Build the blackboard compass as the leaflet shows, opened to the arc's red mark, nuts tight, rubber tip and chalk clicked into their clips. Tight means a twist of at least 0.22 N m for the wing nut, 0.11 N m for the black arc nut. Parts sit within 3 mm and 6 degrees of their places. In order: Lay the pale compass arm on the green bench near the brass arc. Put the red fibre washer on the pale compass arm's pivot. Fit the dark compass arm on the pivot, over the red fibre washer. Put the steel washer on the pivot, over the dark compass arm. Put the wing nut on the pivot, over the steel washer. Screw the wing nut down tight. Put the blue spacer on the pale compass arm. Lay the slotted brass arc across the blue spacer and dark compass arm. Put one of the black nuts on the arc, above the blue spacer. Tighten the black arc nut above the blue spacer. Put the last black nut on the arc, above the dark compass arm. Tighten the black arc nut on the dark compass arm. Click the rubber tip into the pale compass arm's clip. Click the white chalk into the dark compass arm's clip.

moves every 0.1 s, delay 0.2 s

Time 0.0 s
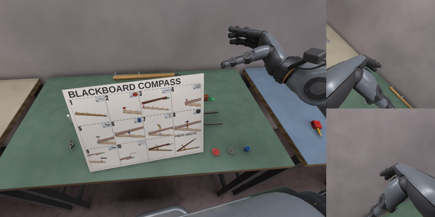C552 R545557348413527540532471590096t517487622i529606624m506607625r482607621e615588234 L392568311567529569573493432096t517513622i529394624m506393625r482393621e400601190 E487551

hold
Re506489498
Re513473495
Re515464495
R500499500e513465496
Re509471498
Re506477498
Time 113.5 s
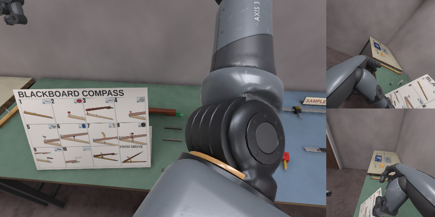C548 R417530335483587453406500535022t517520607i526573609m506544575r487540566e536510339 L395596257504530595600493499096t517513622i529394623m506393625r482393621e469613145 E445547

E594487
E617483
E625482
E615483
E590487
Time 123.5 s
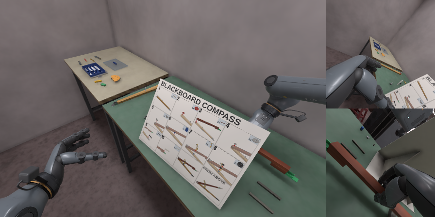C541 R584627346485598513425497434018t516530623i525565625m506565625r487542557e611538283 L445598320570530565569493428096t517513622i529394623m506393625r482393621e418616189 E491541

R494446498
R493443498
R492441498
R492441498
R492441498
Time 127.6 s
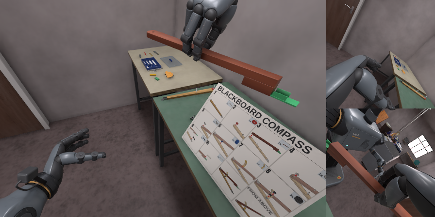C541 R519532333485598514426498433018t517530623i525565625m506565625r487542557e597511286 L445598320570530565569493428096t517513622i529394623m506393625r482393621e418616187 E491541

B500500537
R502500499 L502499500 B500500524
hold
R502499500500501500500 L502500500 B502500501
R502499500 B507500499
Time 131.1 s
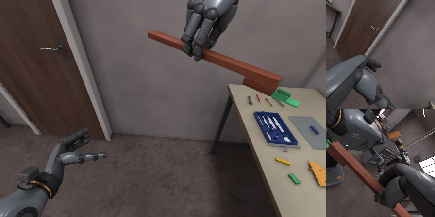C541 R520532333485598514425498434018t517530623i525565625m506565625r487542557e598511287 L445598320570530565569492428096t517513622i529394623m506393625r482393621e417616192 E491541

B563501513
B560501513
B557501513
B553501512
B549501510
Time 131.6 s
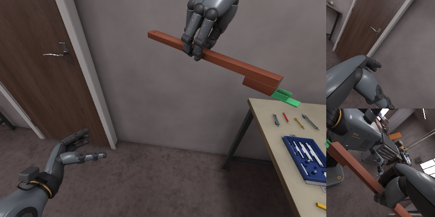C541 R520532333485598514425498434018t517530623i525565625m506565625r487542557e599511283 L445598320570530565569492428096t517513622i529394623m506393625r482393621e418616189 E491541

B546501509
B542501508
B538500507
B533500506
B529500506
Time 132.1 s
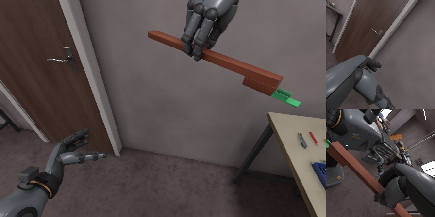C541 R520532333485598514425498434018t517530623i525565625m506565625r487542557e598511285 L445598320570530565569492428096t517513622i529394623m506393625r482393621e417616191 E491541

B524500507
B519500505
B514500504
B510500503
hold
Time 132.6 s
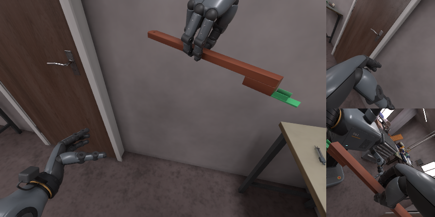C541 R520532333485598514425498434018t517530623i525565625m506565625r487542557e599511284 L445598320570530565569492428096t517513622i529394623m506393625r482393621e418616189 E491541

B501500499
B500500492
B500500482
B500500471
L502500501 B500500462
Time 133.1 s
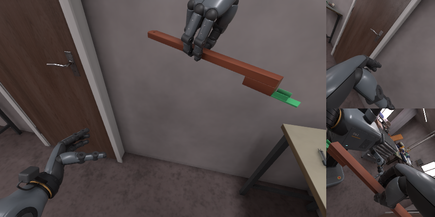C541 R520532333485598514425498434018t517530623i525565625m506565625r487542557e599511283 L445598321570530565569493428096t517513622i529394623m506393625r482393621e418616190 E491541

R502500500 B500500455
B500500448
B500500442
B500500435
B500500430
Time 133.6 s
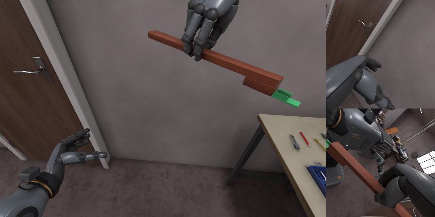C541 R520532333485598514425498434018t517530623i525565625m506565625r487542557e600511281 L445598321570530565569493428096t517513622i529394623m506393625r482393621e417616192 E491541

R501499499 L501499500 B500500425
B500500422
R501499499 B500500419
L500500500 B500500417
Rt506535484i498479492r500501499 B500500416
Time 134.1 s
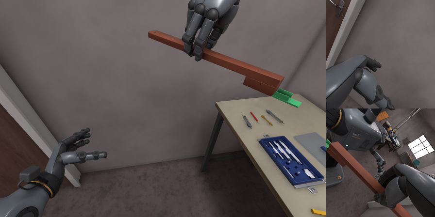C541 R520532332485598514425498434018t517530623i525565625m506565625r487542557e599511283 L446598321570530565569493428096t517513622i529394623m506393625r482393621e418616190 E491541

B500500416
B500500418
B500500421
B500500424
B500500428
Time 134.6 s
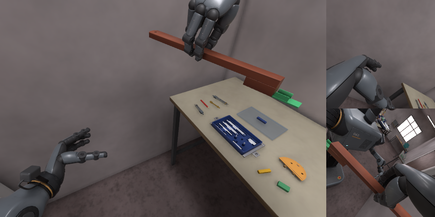C541 R520532333485598514425498434018t517530623i525565625m506565624r486543556e601511280 L446598321570530565569493428096t517513622i529394623m506393625r482393621e417616192 E491541

B500500433
B500500439
B500500446
L499500499 B501500453
R499500500 B501500461
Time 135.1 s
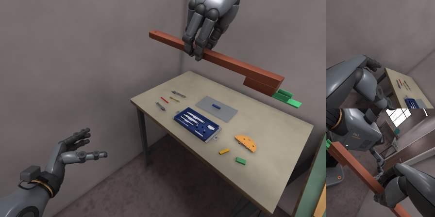C541 R520532333485598514425498434018t517530623i525565625m506565624r486543556e600511281 L446598321570530565569493428096t517513622i529394623m506393625r482393621e417616191 E491541

R498500500 B500501469
B500500478
R499499499 B500500487
L499500499
hold
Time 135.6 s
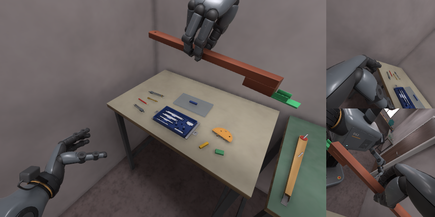C541 R520532333485598514425498434018t517530623i525565625m506565624r486543556e599511283 L445598321570530565569493428096t517513622i529394623m506393625r482393621e418616190 E491541

hold
hold
hold
hold
E491500
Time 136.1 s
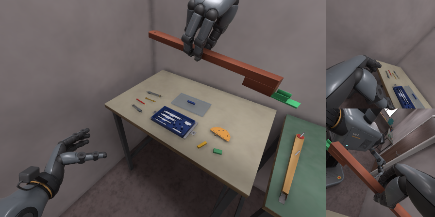C541 R520532333485598514425498434018t517530623i525565625m506565624r486543556e599511283 L445598320570530565569493428096t517513622i529394623m506393625r482393621e418616189 E491541

E470501
E438501
E405502
E378502
E360502
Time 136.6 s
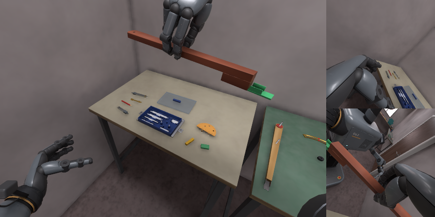C541 R497532335482598510441498420018t517530623i525565625m506565624r486543556e585511303 L427598307555530578583493444096t517513622i529394623m506393625r482393621e428616173 E478541

E355502
E362502
E382502
E411502
E446501
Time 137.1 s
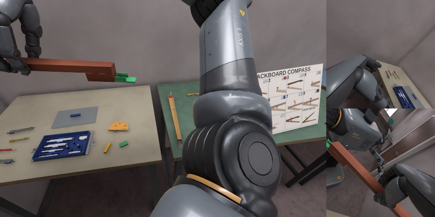C542 R426532307480598496510498401018t517530623i525565625m506565624r486543556e512511342 L392598239489530595599493514096t517513622i529394623m506393625r482393621e483616140 E436541

hold
hold
hold
hold
hold
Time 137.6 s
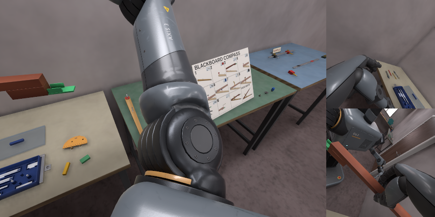C542 R413531292481598492528498404018t517530623i525565625m506565624r486543556e491511343 L392598219471530591594493532096t517513622i529394623m506393625r482393621e499615139 E426542

hold
R496502505500502500500
R490505511500505500500
R482509519500508500500
R475513526500511500500
R470517534501514500500
R469520539501516500500e494504501
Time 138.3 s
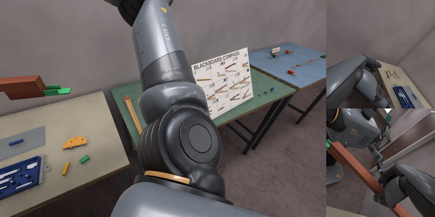C542 R407534298480598494520498402018t517530623i525565625m506565624r486543556e489512343 L392598219471530591594493532096t517513622i529394623m506393625r482393621e499615139 E426542

R478522541500515500500e500505503
R491524542500512500500
R507526543501509501500
R520527544501507501500
R527528543500505500500
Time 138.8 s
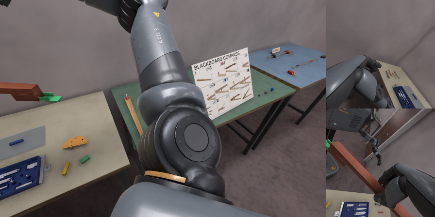C542 R397547320481598499494498400018t517530623i525565625m506565624r486543556e491517346 L392598219471530591594492532096t517513622i529394623m506393625r482393621e500615139 E426542

R530529542500505500500
R531529542501504500500
R531529542501504500500
R531529543500504499500
R530529543500504499500
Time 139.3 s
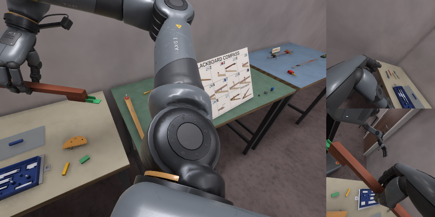C542 R410561340480598502486499401018t517530623i525565625m506565624r486543556e505524350 L392598219471530591594493532096t517513622i529394623m506393625r482393621e499615139 E426542

R530530543501505500500t504535484
R531530542501505500500
R531529542500504499500
R531529543500504499500
R530529543501504500500
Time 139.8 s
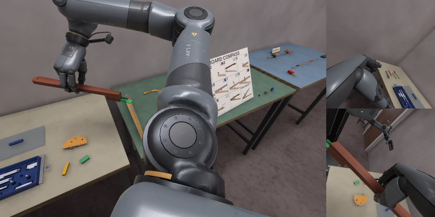C542 R428579366480598504477499403018t516530623i525565625m506565624r486543556e519529351 L392598219471530591594493532096t517513622i529394623m506393625r482393621e499615139 E426542

R530529542501505500500
R531529542501505499500
R531529542501504499500
R530529542500504500500
R530530542500504500500e477505505
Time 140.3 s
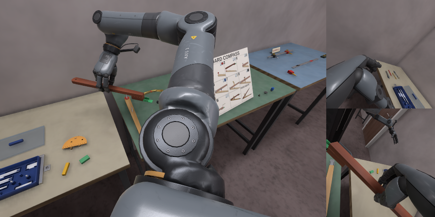C542 R444593387481598505469499405018t516530623i525565625m506565624r486543556e520531351 L392598219471530591594493532096t517513622i529394623m506393625r482393621e499615139 E426542

R530531539501505500500
R530529533502506500500
R531532520501507499500
R529532509501508499500
R522525501500507500500
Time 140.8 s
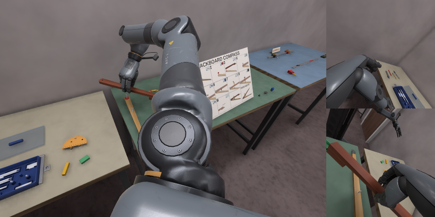C542 R462612409482598507460499408018t516530623i525565625m506565624r486543556e508536354 L392598219471530591594493532096t517513622i529394623m506393625r482393621e500615139 E426542

R513515497500504500500
R508509495500503500500e514501499
R506508495500503500500e515501498
R508509495501503500500e513500499
R508509495500503500500e512501498
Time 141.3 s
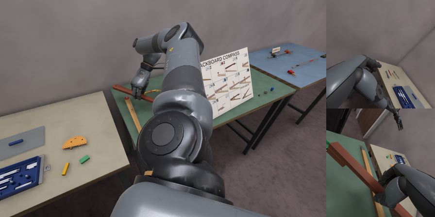C542 R471623409483598509451499413018t516530623i525565625m506565624r486543556e515539354 L392598219471530591594493532096t517513622i529394623m506393625r482393621e500615139 E426542

R506507495500502500500e512503499
R506506497500502499500e511504499
R504505497500502500500e509503499
R504505497e508502498
R504504496500501500500e508501498
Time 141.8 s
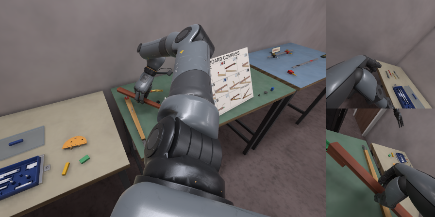C542 R474627407484598510447500415018t516530623i525565625m506565624r486543556e521540353 L392598219471530591594493532096t517513622i529394623m506393625r482393621e499615139 E426542

R503503497500501500500
hold
R499499500
hold
hold
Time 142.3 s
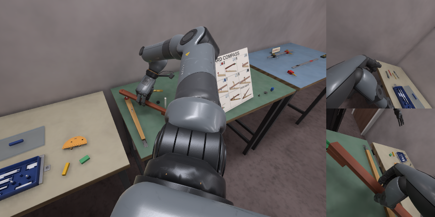C542 R476629406484598510446500416018t516530623i525565625m506565624r486543556e522540353 L392598219471530591594493532096t517513622i529394623m506393625r482393621e499615139 E426542

R503500501
R506500502500501500500
R508502503
R509504503499501500500
R507505502
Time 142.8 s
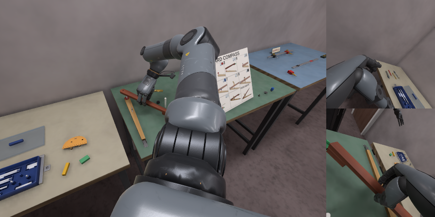C542 R478629407484598511445500416018t516530623i525565625m506565624r486543556e523540353 L392598219471530591594493532096t517513622i529394623m506393625r482393621e499615139 E426542

R503504501
hold
R500500500
hold
hold
R500501500
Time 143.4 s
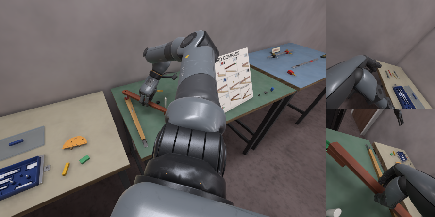C542 R480631407484598510445499417018t516530623i525565625m506565624r486543556e523543353 L392598219471530591594493532096t517513622i529394623m506393625r482393621e499615139 E426542

R500503500t506535484m500480490
R500505500
R500507500
R500506500
R500504500
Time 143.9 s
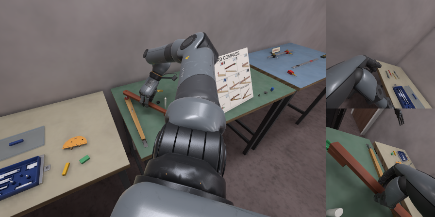C542 R480633407484598510445499417018t517530623i525565625m506565624r486543556e523544354 L392598219471530591594493532096t517513622i529394623m506393625r482393621e499615139 E426542

R500502499
hold
hold
hold
R500498500
R500496500
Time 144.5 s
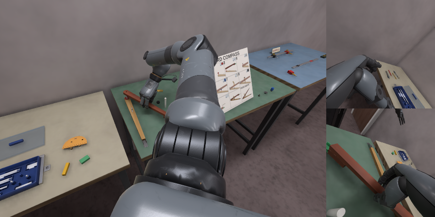C542 R480635407484598510445499417018t517530623i525565625m506565624r486543556e523545354 L392598219471530591594493532096t517513622i529394623m506393625r482393621e499615139 E426542

R500495500
R500495499
R500496500
hold
Rm500482491
